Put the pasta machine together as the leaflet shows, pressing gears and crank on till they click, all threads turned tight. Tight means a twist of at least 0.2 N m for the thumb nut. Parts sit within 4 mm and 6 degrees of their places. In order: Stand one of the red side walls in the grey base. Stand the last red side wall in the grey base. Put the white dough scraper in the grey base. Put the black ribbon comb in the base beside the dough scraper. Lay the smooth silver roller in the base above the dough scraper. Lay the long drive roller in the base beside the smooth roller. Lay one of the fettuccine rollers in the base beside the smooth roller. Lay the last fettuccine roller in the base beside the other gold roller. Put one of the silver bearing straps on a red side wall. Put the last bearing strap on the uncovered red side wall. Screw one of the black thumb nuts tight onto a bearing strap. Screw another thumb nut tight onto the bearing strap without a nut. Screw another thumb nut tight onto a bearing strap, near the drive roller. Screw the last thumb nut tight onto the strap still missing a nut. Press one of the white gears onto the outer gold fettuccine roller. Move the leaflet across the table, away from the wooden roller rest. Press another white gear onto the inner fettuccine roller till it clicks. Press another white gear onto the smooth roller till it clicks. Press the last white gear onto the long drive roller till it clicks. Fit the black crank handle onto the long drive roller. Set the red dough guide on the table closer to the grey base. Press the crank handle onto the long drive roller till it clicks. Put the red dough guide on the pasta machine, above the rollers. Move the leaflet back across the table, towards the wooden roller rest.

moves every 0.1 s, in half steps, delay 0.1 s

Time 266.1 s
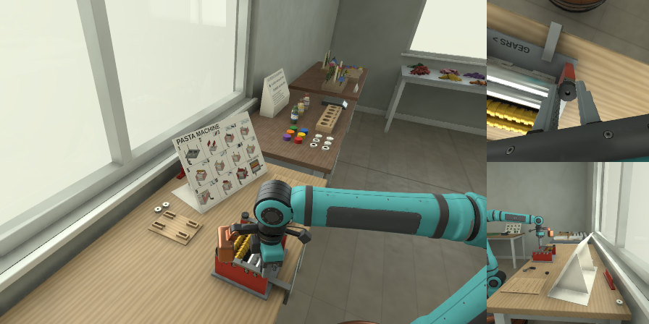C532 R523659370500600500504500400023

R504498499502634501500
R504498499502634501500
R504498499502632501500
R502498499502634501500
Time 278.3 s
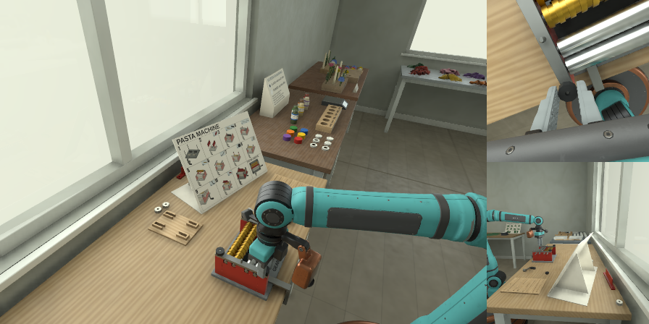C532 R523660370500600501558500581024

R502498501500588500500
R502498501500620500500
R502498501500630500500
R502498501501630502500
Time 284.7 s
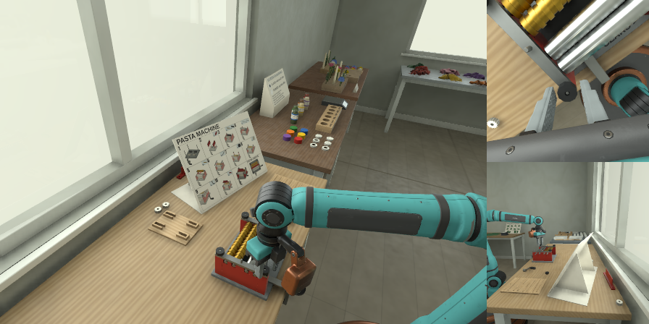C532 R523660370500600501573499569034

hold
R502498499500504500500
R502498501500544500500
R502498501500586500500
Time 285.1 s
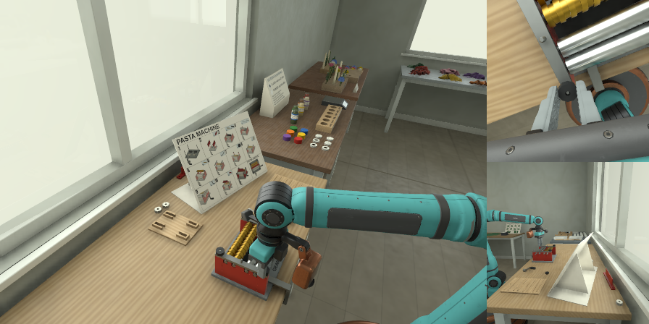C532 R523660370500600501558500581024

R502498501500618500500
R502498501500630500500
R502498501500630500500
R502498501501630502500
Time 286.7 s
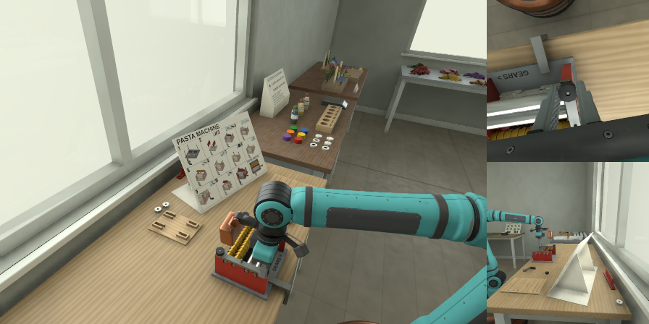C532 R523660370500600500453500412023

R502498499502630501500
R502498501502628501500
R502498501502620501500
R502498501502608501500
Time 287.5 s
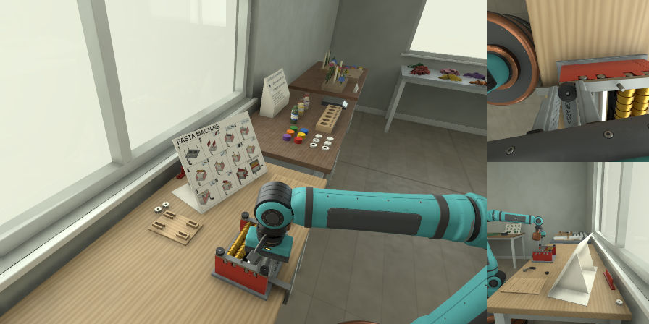C532 R523660370500600500406500535023

R502498499500548500500
R502498501500524500500
hold
hold
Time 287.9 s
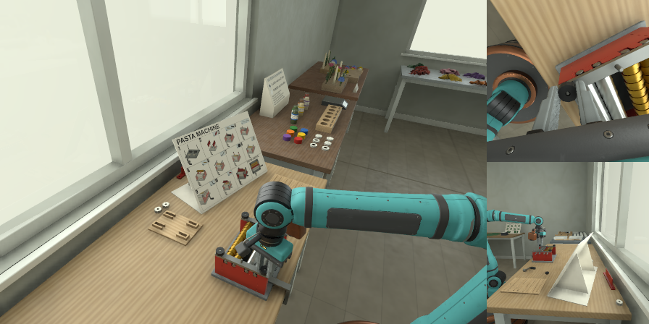C532 R523660370500600501423500564023

hold
R502498499500522500500
R502498499500542500500
R502498499500540500500
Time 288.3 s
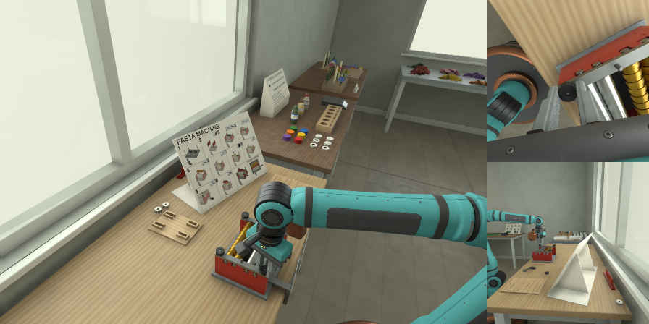C532 R523660370500600500425500566023

R502498499500522500500
hold
hold
hold
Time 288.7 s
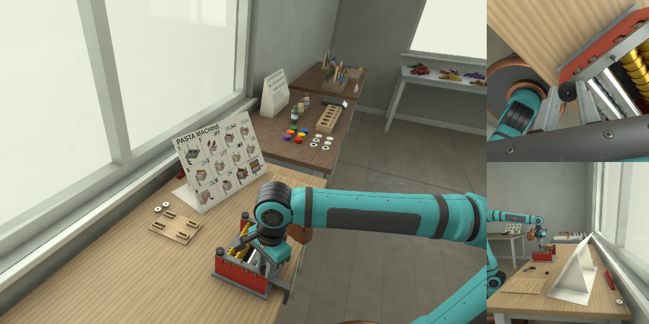C532 R523660370500600500438500578023

R502498501500524500500
R502498501500542500500
R502498501500540500500
R502498499500522500500
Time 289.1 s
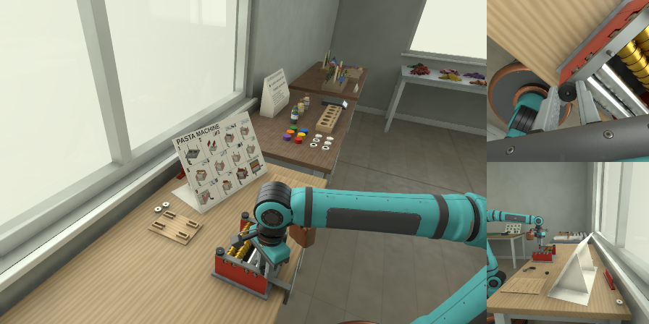C532 R523660370500600500450500587023

hold
hold
hold
R502498499500502500512
hold
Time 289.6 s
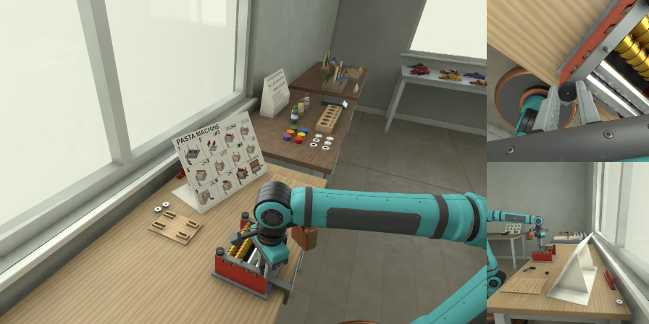C532 R523660370500600500454500589023

hold
R502498501
R502490501
R502476501
R503458505500498500500
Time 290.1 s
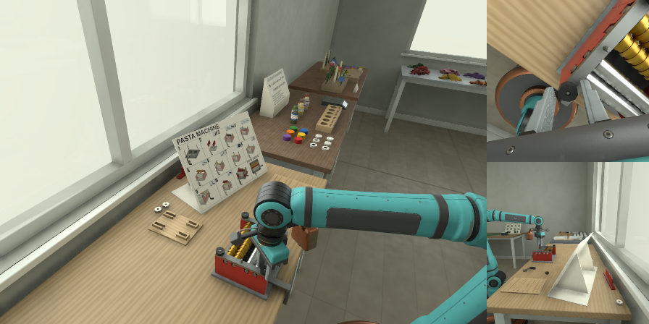C532 R523660370501600500455500589035

R502442513500492500500
R504440537500480500500
R506448566500464500500
R509468594500450500503
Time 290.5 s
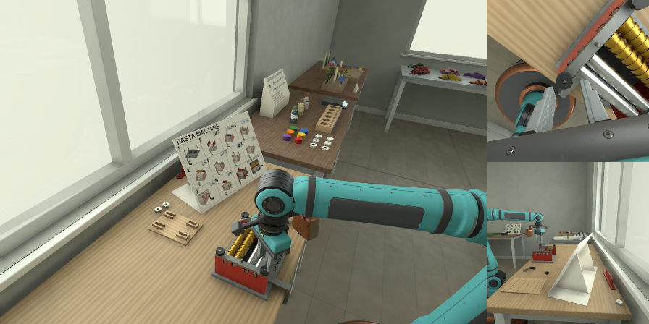C532 R523651372501600500451500587035

R507486614500440500500
R509504623502434501500
R509514627502432501500
R510518626502432501500
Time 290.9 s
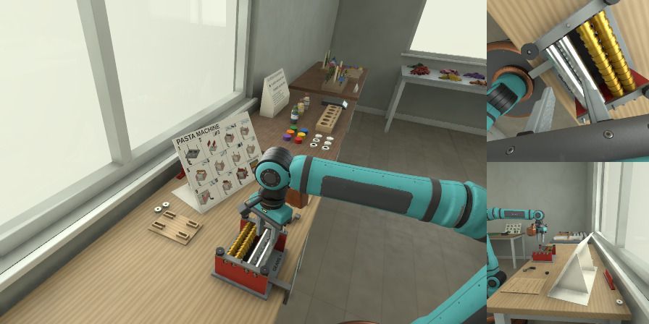C532 R524648391500600500425501566038

R509522627502432501500
R509522627502432501503
R509522627502432501500
R510520626502434501500
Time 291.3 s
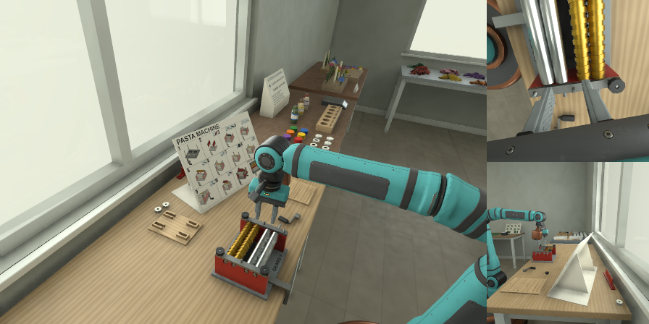C532 R525651413500600500404500529041

R510520626502434501500
R510520626502432501500
R507520627502432501500
R507524627502432499503
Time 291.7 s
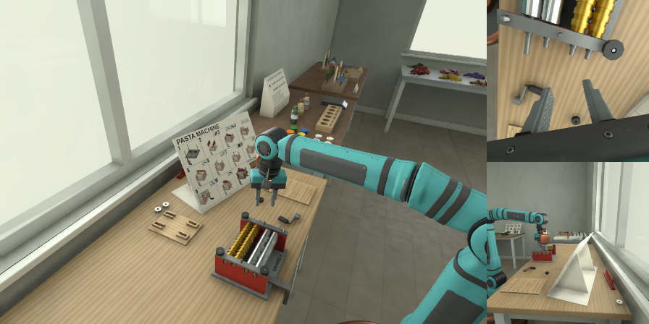C532 R526655435499600500401499489041

R508526625502432499500
R509534621500434500500
R508544617500438500500
R507558598500448500500
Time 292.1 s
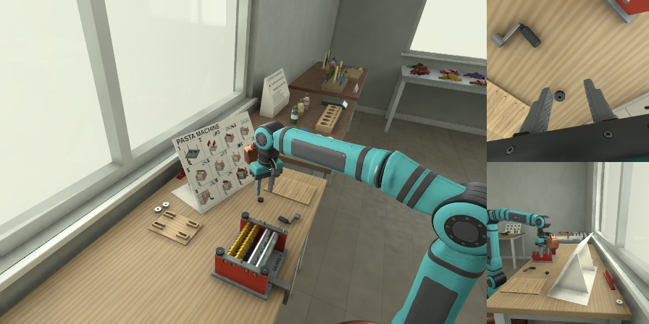C532 R527660458500600500414500449044

R505568570502462501500
R505566541502476501500
R504554516
R501534504
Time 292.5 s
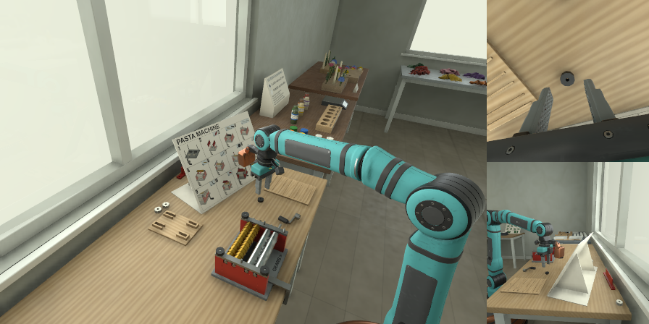C532 R528671472500600499430499428044

R501516498
hold
hold
hold
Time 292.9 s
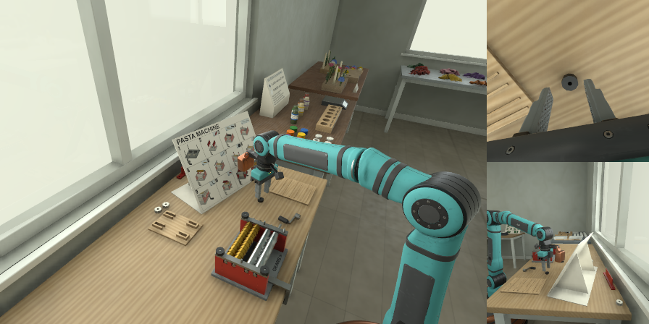C532 R528676473500600500431500427044

hold
hold
hold
R499496496
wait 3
R499514498500500500496
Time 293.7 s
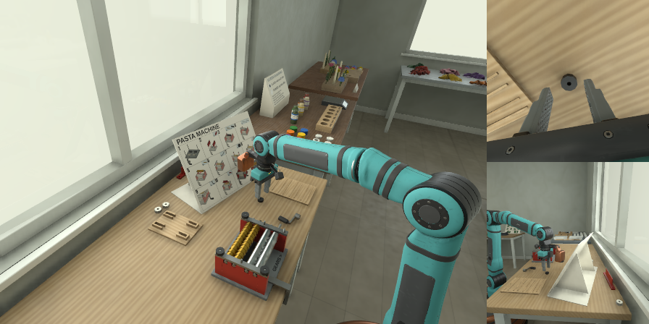C532 R528676473500600500431500427044

R498530499500500500493
R496542499
R498538499
R499524498
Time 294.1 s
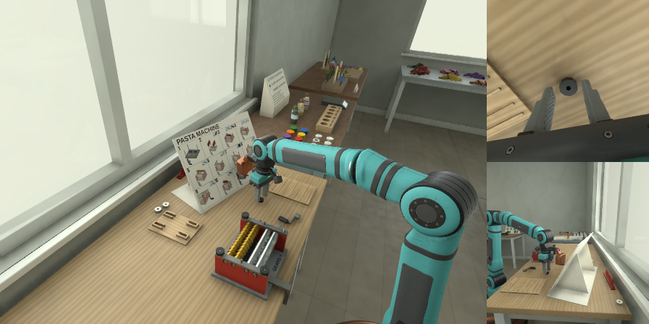C532 R528681473500600500431500427037

hold
hold
R501496496502500501463
hold
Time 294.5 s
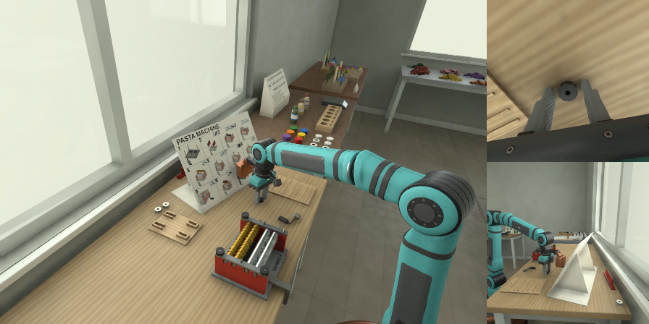C532 R527684473500600500431500427037

hold
R501498498
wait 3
R501482496500498500500
R502468492500494500500
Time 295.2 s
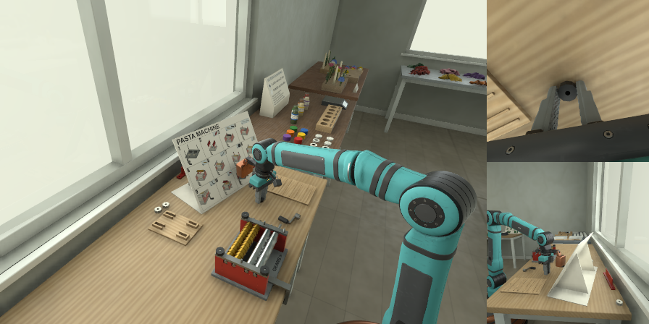C532 R527684473500600501431500427024

R505458476500480500500
R510460459500464500500
R513462439500446500500
R515464427500434500500
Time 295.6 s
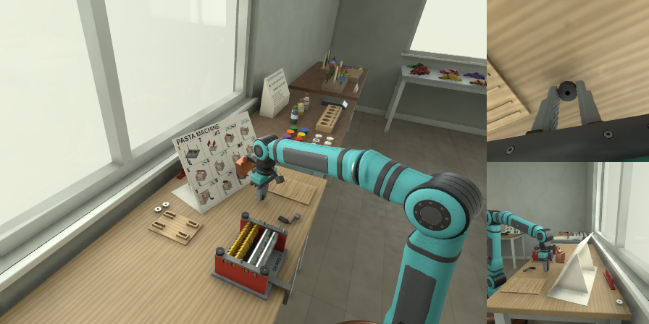C532 R528678470500600500439500421024

R515462419500426500500
R517464418498424499500
R517462418498424499500
R517462418498424499500
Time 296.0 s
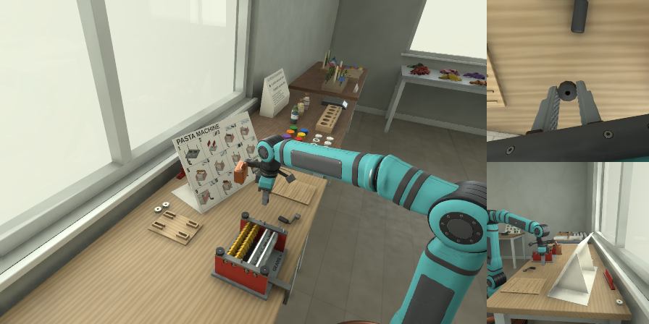C532 R531672457500600501478501402024

R515462417500424500500
R515464417500424500500
R517464418498424499500
R517464420498424499500
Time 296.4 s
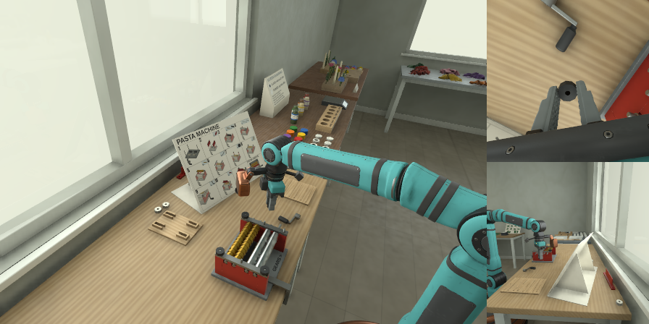C532 R534666443500600501525501403024

R517462420498424499500
R517462418500424500500
R517462418500426500500
R517464418498426499500
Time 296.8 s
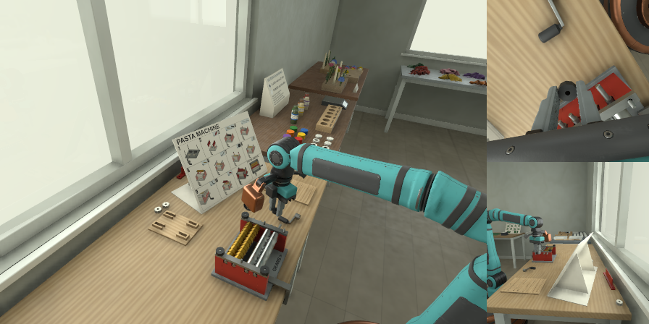C532 R537660428500600500566500425024

R516464421498428499500
R515468425498430499500
R514476437498442499500
R511490453498456499500
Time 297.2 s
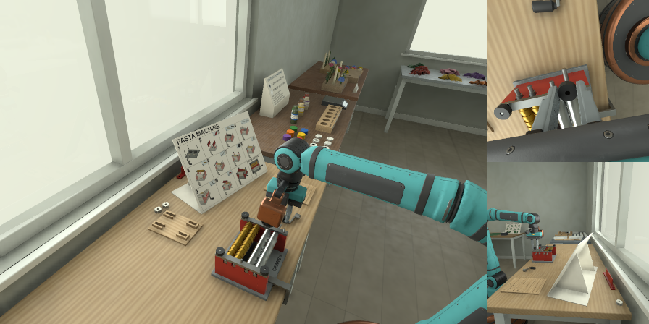C532 R539654415500600500592500462024

R506508473498474499500
R504520487499486502500
R502518494
hold
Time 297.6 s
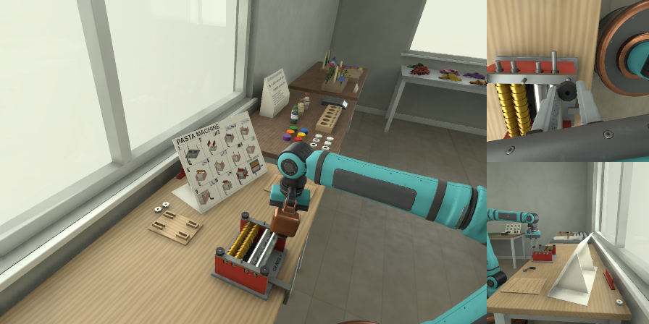C532 R541654408500600500598500482024

hold
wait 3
R502500501
R504500501
hold
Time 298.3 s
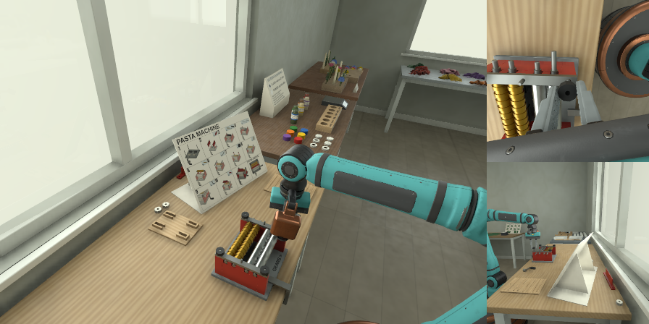C532 R541656408499600500598501483024

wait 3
R501500498
R501502498501500498500
R501506498
R502508501
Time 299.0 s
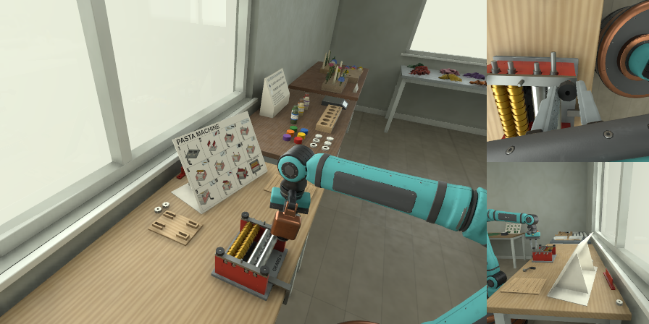C532 R541656408500600500598500483024

R502510499
R502510499
R501510498
R502508501
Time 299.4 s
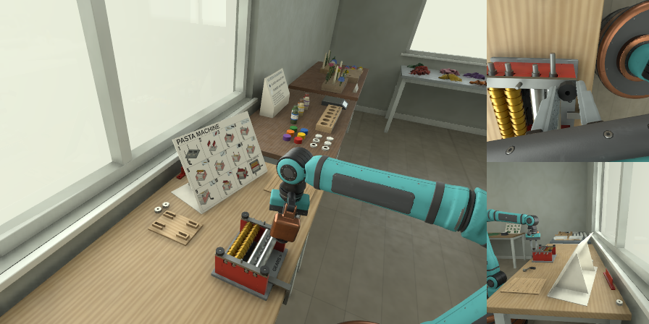C532 R541658408500600500598500483024

R502508501
R500508500
R502498501
hold
hold
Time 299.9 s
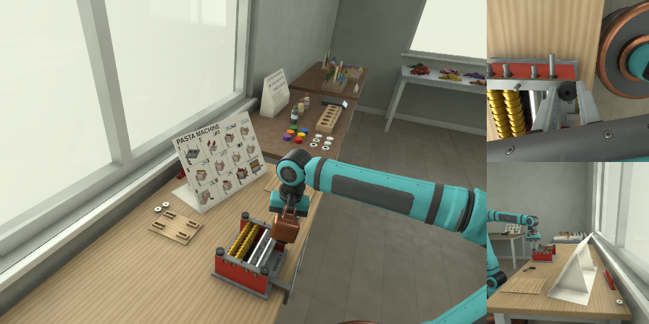C532 R541659408501600500598499483024

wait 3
R500498500502546501500
R500498500502592501500
R500498500501626502500
R500498500501632502500
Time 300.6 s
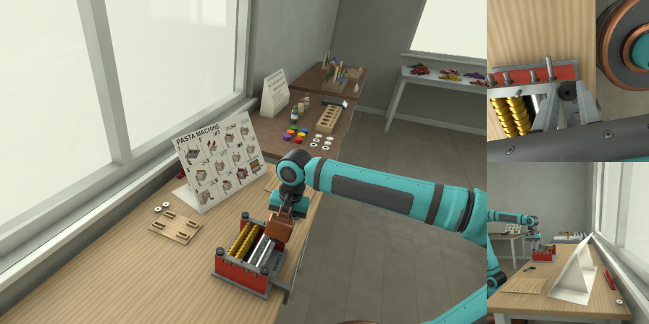C532 R541659408501600500592499461024

R502498499501634502500
R502498499501634502500
R502498499501632502500
R502498499502632501500
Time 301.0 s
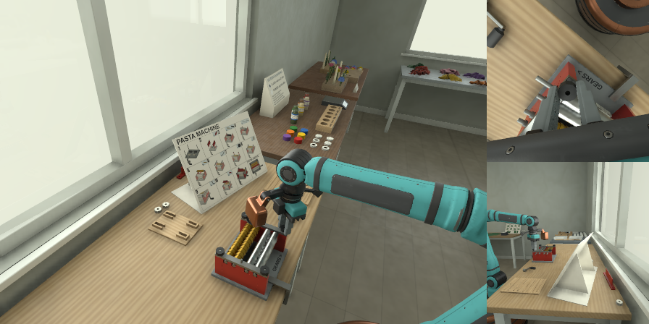C532 R541659408500600500534500406024

R502498499502632501500
R502498499500634500500
R503498497500634500500
R503498497500634500500
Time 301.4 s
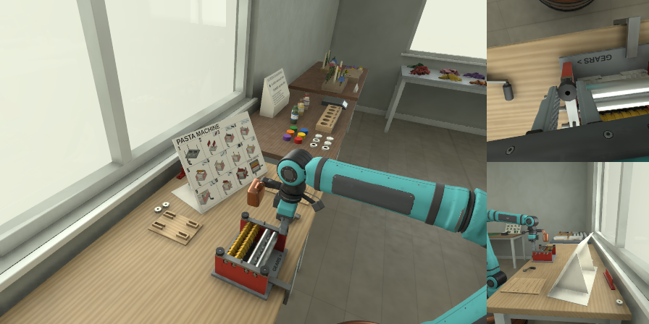C532 R541659409499600500455500411024

R501498496500634500500
R501498496500626500500
R501498496500588500500
hold
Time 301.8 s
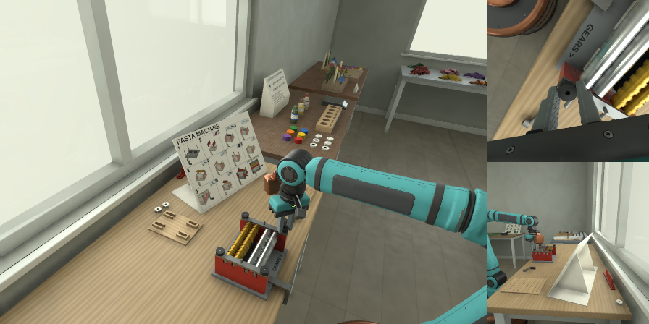C532 R541659409499600500404500472024

hold
hold
hold
R501498496500546500500
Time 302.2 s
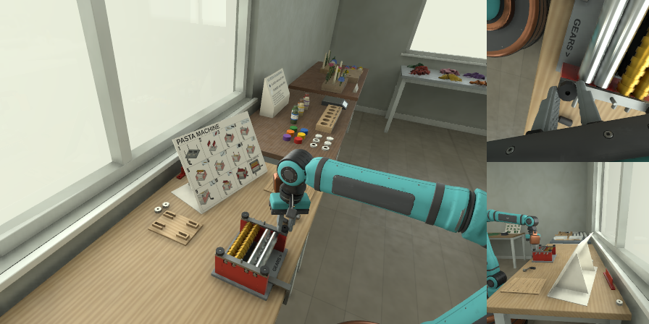C532 R541659409500600501400500491024

R501498496500590500500
R501498496499626502500
R499498496499632502500
R499498496499634502500
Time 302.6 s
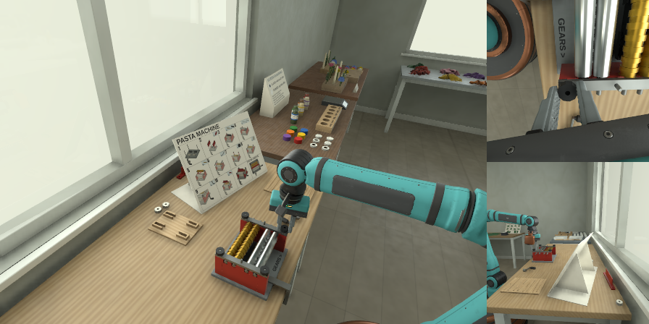C532 R541659409500600501406500533024

R499498496499632502500
R499498496498632501500
R499498496499634502500
R499498498499634502500
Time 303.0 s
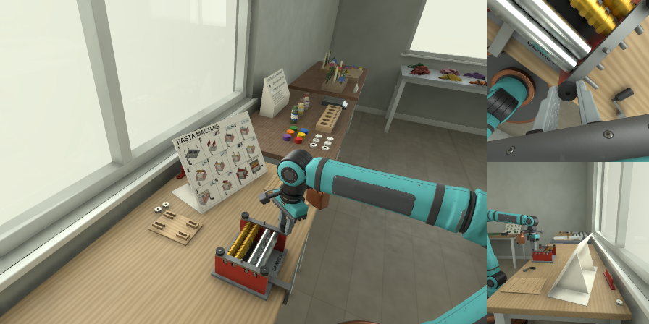C532 R541659409500600501460499591024

R499498498499626502500
R499498498499588502500
hold
hold
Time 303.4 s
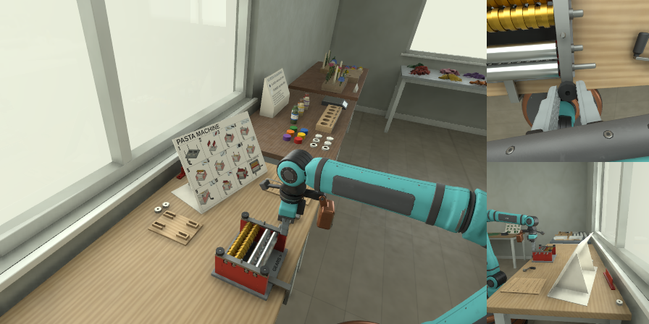C532 R541659408500600501533499594024

hold
R499498498499500502500
hold
R502498499502498501500
R502498499502498501500
hold
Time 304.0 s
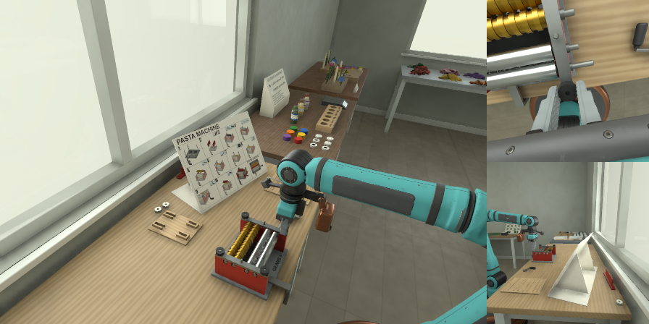C532 R541659408500600501538499592024

hold
R501498498498484499510
R499498498498462499500
R499498498498428499500
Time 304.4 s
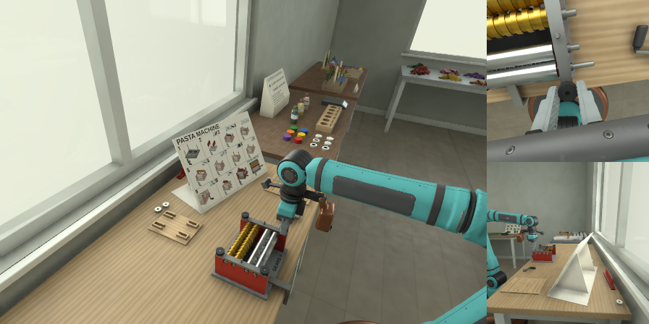C532 R541659408500600501533499594034

R501498498500398500500
R502498499500380500500
R502498499500374500500
R500498500500374500500
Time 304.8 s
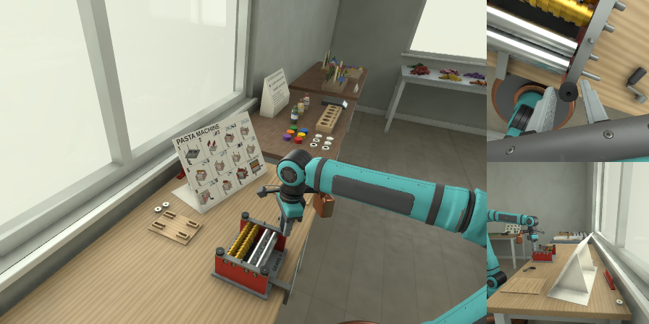C532 R541659408500600500473500596034

R500498500500372500500
R502498499500372500500
R502498499500372500500
R502498499500374500500
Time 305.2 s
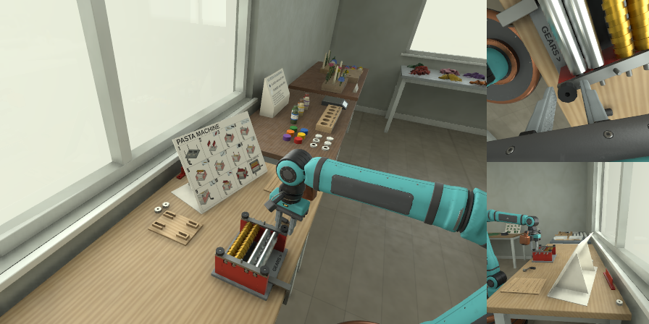C532 R541659408500600500413500549034

R501498498500374500500
R502498499500374500500
R502498499499372502500
R502498501499372502500
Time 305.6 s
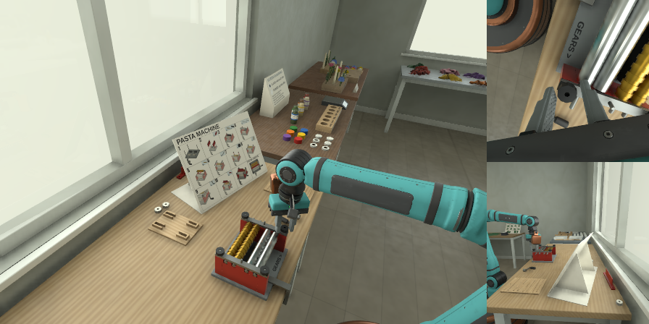C532 R541659408501600500403501474034

R502498501499372502500
R502498499500374500500
R502498499500374500500
R501498498500374500500
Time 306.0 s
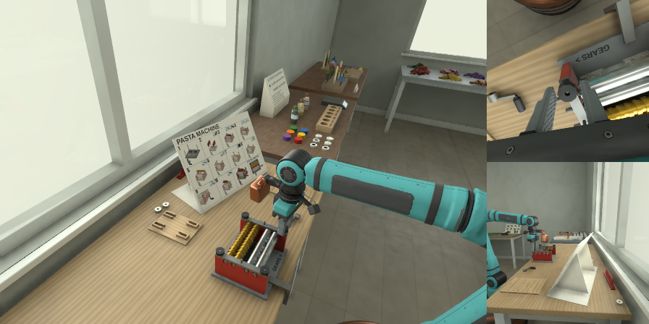C532 R541659408500600500450500413034

R500498500499372502500
R501498498499372502500
R502498499500372500500
R502498499500374500500
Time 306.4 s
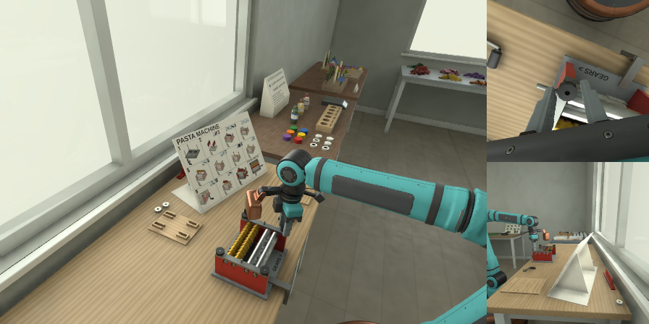C532 R541659408500600500526500403034

R502498501500374500500
R502498501498374499500
R502498499500372500500
R501498498500372500500
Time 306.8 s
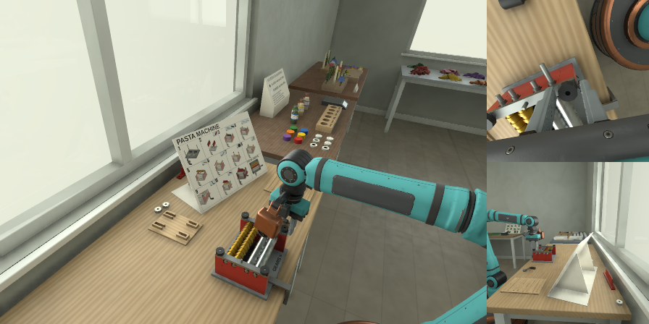C532 R541659408500600500586500450034

R501498498500372500500
R502498501501374498500
R502498501501380498500
R502498499500416500500
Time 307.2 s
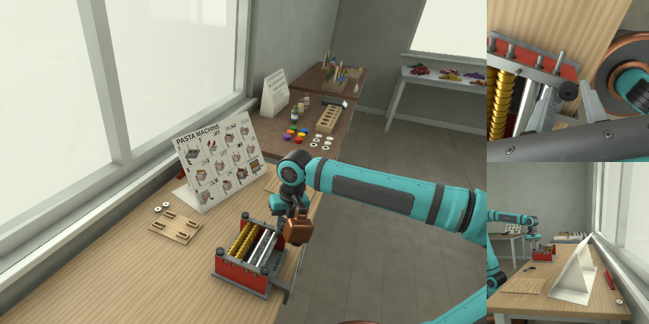C532 R541659408500600500597500525034

R501498498500456500466
R501498498500486500500
R502498499500504500500
R501498498500544500500
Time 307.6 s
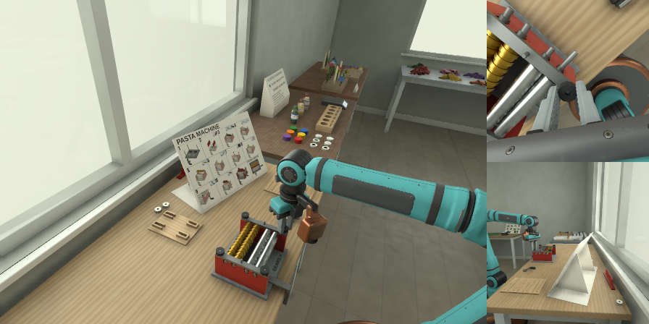C532 R541659408500600500585500552023

R501498498500588500500
R501498498500620500500
R501498498500630500500
R501498498500632500500
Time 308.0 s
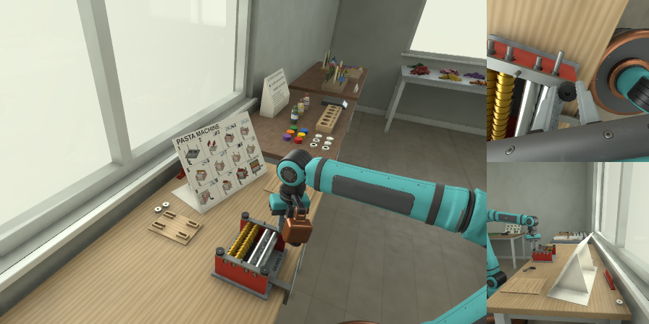C532 R541659408500600500600500503023

R501498498500630500500
R501498498500630500500
R501498498499630502500
R501498498499632502500
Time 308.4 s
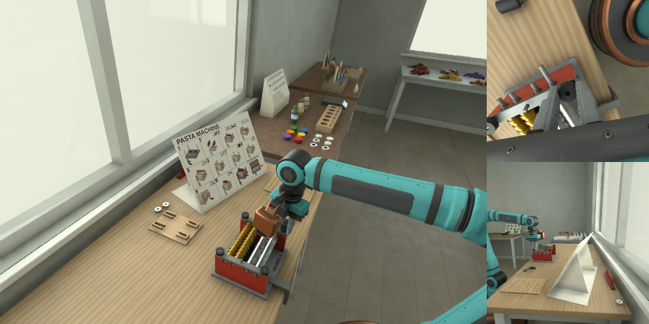C532 R541659408500600500571500430023

R501498498500632500500
R501498498500632500500
R501498498502630501500
R501498498502630501500
